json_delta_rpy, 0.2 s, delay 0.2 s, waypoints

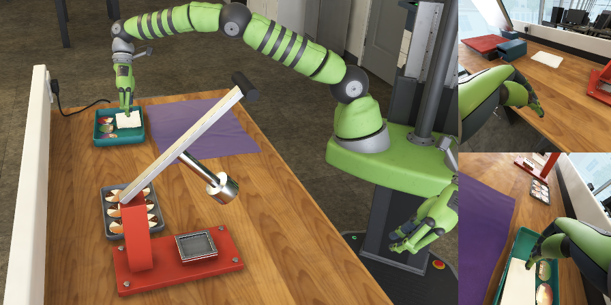R 350 -873 950, -4 -7 -100, 87 49 -7, 6, tips 17 26 146, 15 61 144, 6 33 82. L 662 29 1019, 5 -57 -82, -100 -9 0, 6, tips 17 -26 146, 15 -61 144, 6 -34 83. Camera 1420 60 1634, -76 -40 -52, -47 88 0

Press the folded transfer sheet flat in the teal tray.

{"right": {"position": {"x": -11.4, "y": 6.0, "z": -23.6}, "rotation": {"roll": 2.0, "pitch": -0.6, "yaw": 6.0}, "grip": 0.04, "thumb": {"thumb_x": -1.4, "thumb_y": -6.0, "thumb_z": -1.9}, "index": {"index_x": 0.5, "index_y": -0.3, "index_z": 0.1}, "middle": {"middle_x": -1.0, "middle_y": 1.0, "middle_z": 1.0}}, "left": {"position": {"x": -0.1, "y": -0.3, "z": 0.0}, "rotation": {"roll": -0.1, "pitch": 0.1, "yaw": -0.4}, "thumb": {"thumb_x": -1.9, "thumb_y": 5.6, "thumb_z": -1.0}, "index": {"index_x": 0.0, "index_y": 0.2, "index_z": 0.3}, "middle": {"middle_x": 0.0, "middle_y": 0.1, "middle_z": -0.2}}}
